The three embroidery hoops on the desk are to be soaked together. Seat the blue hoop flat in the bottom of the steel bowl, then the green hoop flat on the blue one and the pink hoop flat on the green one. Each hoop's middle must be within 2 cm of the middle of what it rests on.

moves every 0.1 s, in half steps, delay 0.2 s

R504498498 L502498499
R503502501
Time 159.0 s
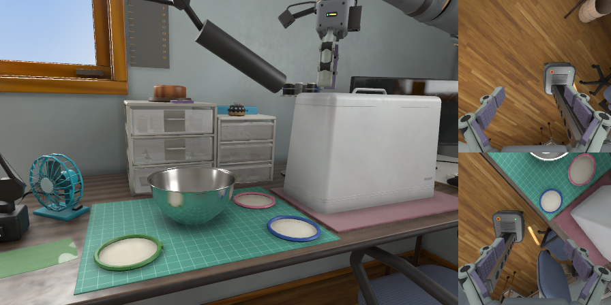C512 R546497388500600500540500592106e623467394 L463508232500600500540500592106e523428182

R494512507501500502500
R484532520
R470556532503498503500
R461582542506498504500e468572518
R456606549506500504500e463604516
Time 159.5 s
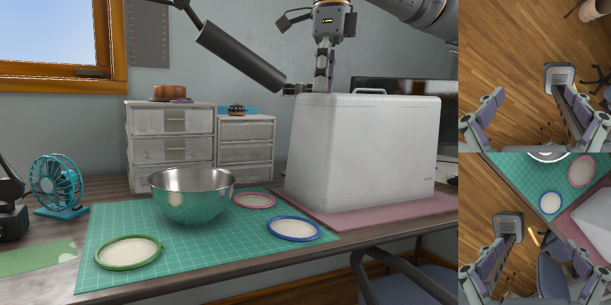C512 R544501390500600500540500592106e621470395 L463508232500600500540500592106e523427183

R453630548506504504500e461634510
R459648546508506503500e461638495
R469662535509508501500
R481664523507510497500 L503500497
R495660509507510495500
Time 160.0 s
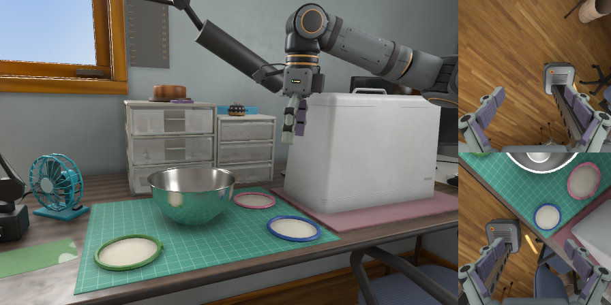C512 R534528401498600504541497591106e614492398 L463508233500600500540500592106e523427183

R506646500506510493500
R514624492506508493500
R518594490506508493500
R513560490
R508528494
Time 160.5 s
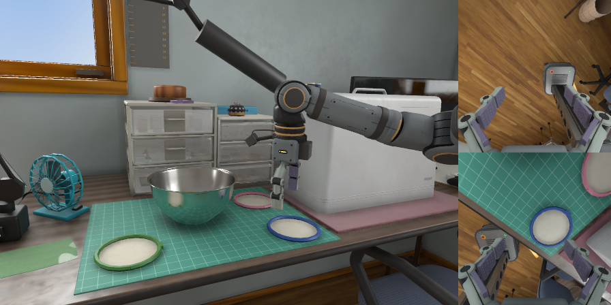C512 R534561403503600507548492588106e611520388 L463508232500600500540500592106e523428182

R505508496
hold
hold
R502498499
R502500499500500500460
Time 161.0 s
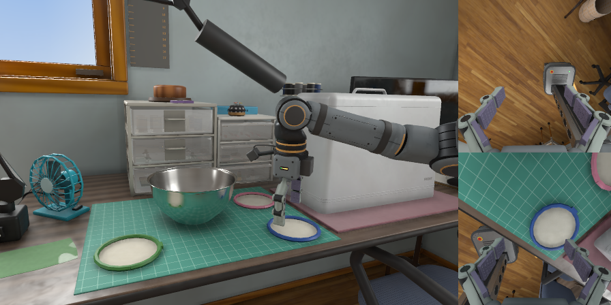C512 R535567402505600509549490587106e611525384 L463508232500600500540500592106e523428183

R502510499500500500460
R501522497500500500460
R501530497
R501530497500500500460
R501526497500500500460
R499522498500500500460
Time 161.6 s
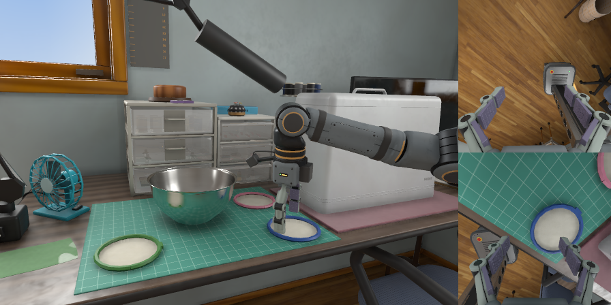C512 R535571401505600508549490587085e611527382 L463508232500600500540500592106e523428183

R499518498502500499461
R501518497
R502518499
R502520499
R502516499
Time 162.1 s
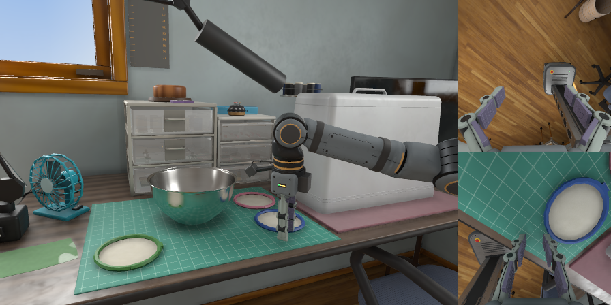C512 R535576401505599509549490587026e610532379 L463508232500600500540500592106e523428183

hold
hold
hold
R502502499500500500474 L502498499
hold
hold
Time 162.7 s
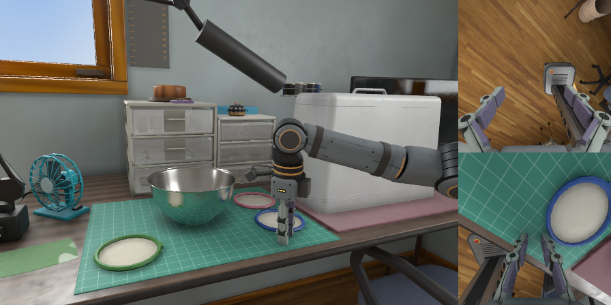C512 R534578401505599509549490587026e610533377 L463508232500600500540500592106e523428183

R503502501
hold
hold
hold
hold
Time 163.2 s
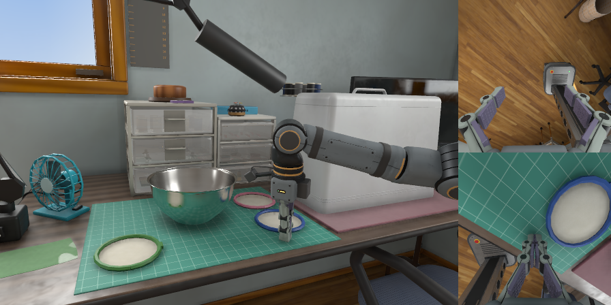C512 R534579401505599509549490587000e610534377 L463508232500600500540500592106e523428182

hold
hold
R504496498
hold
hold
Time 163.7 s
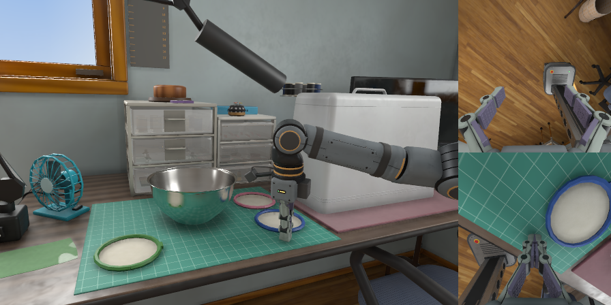C512 R535579401505599509549490587000e610534377 L463508232500600500540500592106e523428182

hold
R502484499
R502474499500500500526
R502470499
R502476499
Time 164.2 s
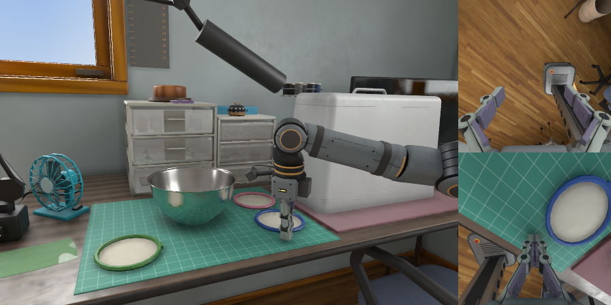C512 R535578401505599509549490587000e610533378 L463508232500600500540500592106e523428182

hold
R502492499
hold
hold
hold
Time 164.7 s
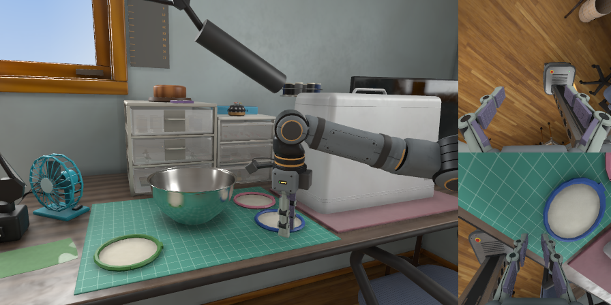C512 R535574401505599509549490587026e610531380 L463508232500600500540500592106e523428182

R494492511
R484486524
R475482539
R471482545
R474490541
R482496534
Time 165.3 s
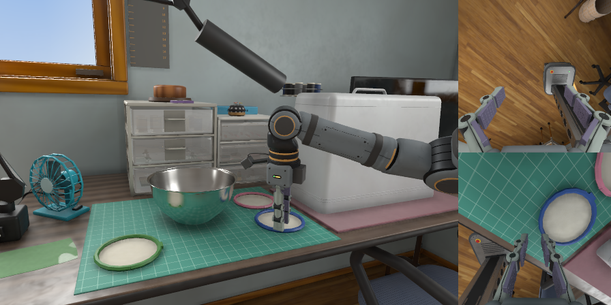C512 R532572406505599509549490587026e607532380 L463508232500600500540500592106e523428182

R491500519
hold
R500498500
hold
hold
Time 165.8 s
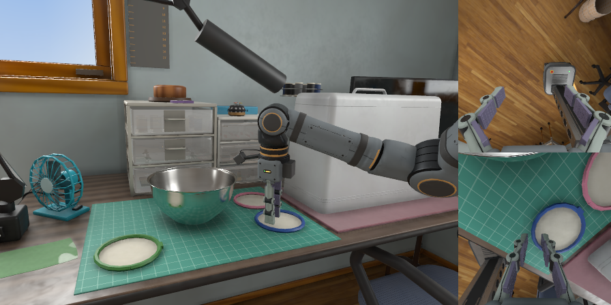C512 R528571411505599509549490587026e600533380 L463508232500600500540500592106e523428182

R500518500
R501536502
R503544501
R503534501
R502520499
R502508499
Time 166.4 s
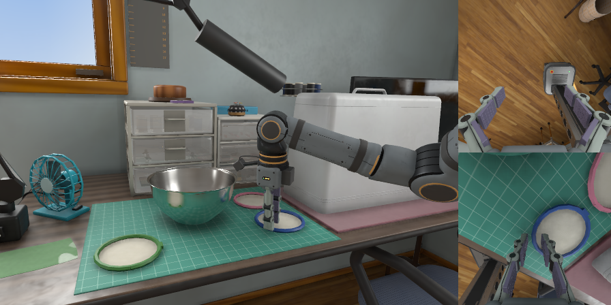C512 R528576412505599509549490587026e599535378 L463508232500600500540500592106e523428182

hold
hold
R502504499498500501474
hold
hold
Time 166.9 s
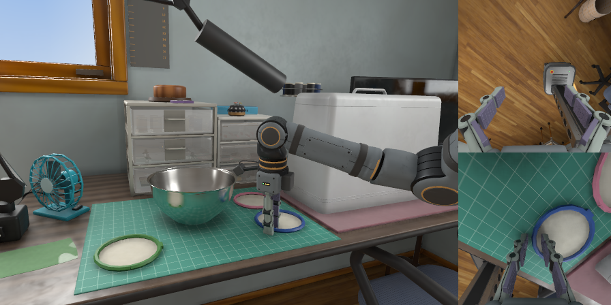C512 R528578412505599509549489587026e599536377 L463508232500600500540500592106e523428182

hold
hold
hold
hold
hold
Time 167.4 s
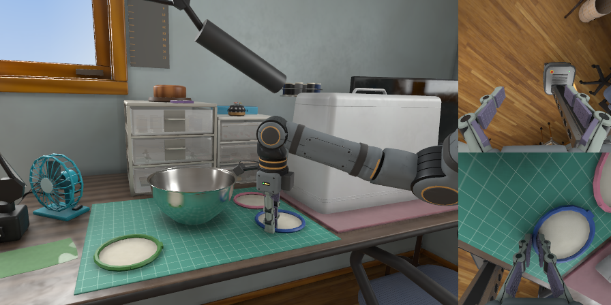C512 R528578411505599509549490587011e599536377 L463508232500600500540500592106e523428183

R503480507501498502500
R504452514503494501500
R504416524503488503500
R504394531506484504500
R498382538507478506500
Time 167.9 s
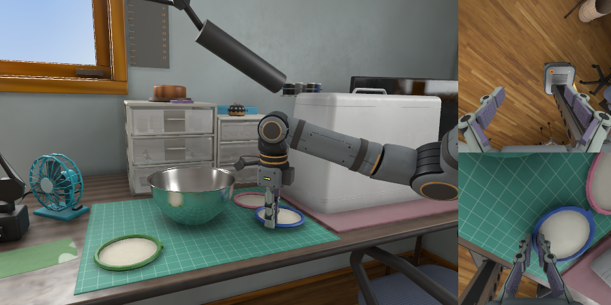C512 R528574413504599510547490588010e600534378 L463508233500600500540500592106e523428183

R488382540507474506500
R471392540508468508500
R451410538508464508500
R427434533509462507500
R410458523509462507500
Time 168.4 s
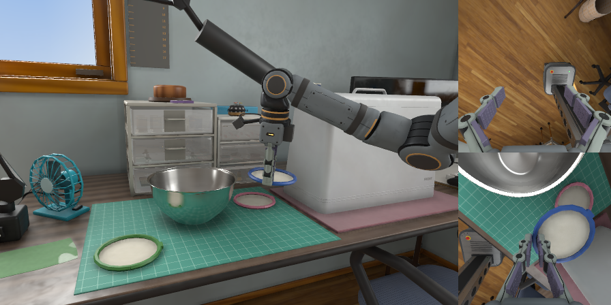C512 R525549422497599514530487595010e599522388 L463508232500600500540500592106e523428182

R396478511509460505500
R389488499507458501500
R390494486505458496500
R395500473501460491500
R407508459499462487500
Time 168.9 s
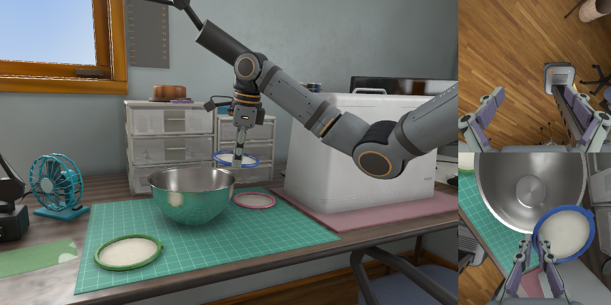C512 R504542426489598516500484599010e575525383 L463508232500600500540500592106e523428182

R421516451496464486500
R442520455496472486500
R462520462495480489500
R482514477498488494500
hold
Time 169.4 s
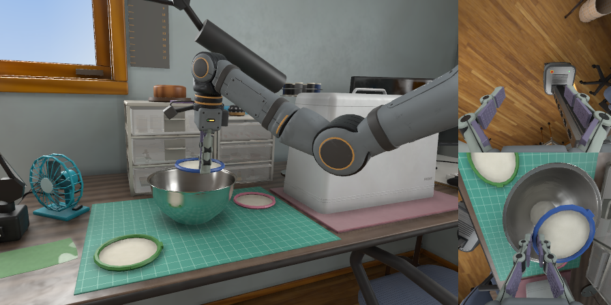C512 R485545418496599511472489595010e552521372 L463508232500600500540500592106e523428182

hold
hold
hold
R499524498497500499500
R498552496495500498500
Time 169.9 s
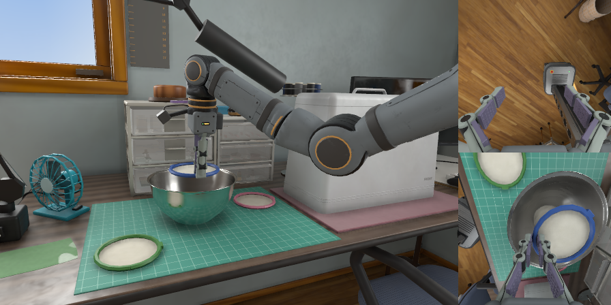C512 R483546415497599510468490594010e549521370 L463508232500600500540500592106e523428182

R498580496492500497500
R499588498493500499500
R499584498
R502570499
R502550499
